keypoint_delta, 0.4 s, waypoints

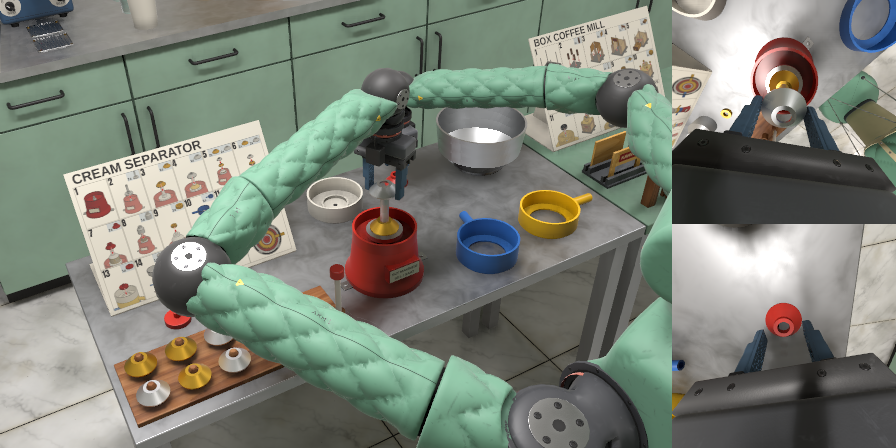R 116 996 1555, 0 100 0, -52 0 85, 50. L 68 826 1210, 0 100 0, 83 0 -56, 59. Base. Camera 1046, -2 60 80, 100 3 0

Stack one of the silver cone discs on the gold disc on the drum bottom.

R499499500501500499501501499 L499504499494500508510500496 B500500500
